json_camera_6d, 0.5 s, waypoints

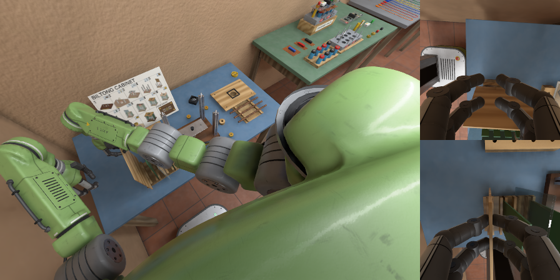R -404 42 744, 3 45 89, 82 -52 24, 0, tips 18 -5 145, 18 8 145, -18 8 145, -18 -6 145. L -447 159 606, 0 47 88, -60 -70 38, 15, tips 18 15 147, 18 -16 147, -18 -15 146, -18 15 146. Base. Camera 1664, 0 -47 -88
{"right": {"position": [-0.404, 0.042, 0.744], "rotation": [-0.574, -0.723, 0.384, 0.818, -0.522, 0.240], "gripper": 0.000, "thumb": [0.018, -0.005, 0.145], "index": [0.018, 0.008, 0.145], "middle": [-0.018, 0.008, 0.145], "ring": [-0.018, -0.006, 0.145]}, "left": {"position": [-0.447, 0.159, 0.606], "rotation": [-0.798, 0.530, -0.287, -0.602, -0.704, 0.376], "gripper": 0.015, "thumb": [0.018, 0.015, 0.147], "index": [0.018, -0.016, 0.147], "middle": [-0.018, -0.015, 0.146], "ring": [-0.018, 0.015, 0.146]}, "base": [0.000, 0.000, 0.000]}

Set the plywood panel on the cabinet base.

{"right": {"position": [-0.397, -0.089, 0.613], "rotation": [-0.241, -0.854, 0.460, 0.970, -0.227, 0.086], "gripper": 0.000, "thumb": [0.018, 0.028, 0.120], "index": [0.018, -0.038, 0.107], "middle": [-0.018, -0.037, 0.106], "ring": [-0.018, 0.039, 0.105]}, "left": {"position": [-0.447, 0.159, 0.606], "rotation": [-0.798, 0.529, -0.288, -0.602, -0.704, 0.375], "gripper": 0.015, "thumb": [0.018, 0.015, 0.147], "index": [0.018, -0.016, 0.147], "middle": [-0.018, -0.015, 0.146], "ring": [-0.018, 0.016, 0.147]}, "base": [0.000, 0.000, 0.000]}
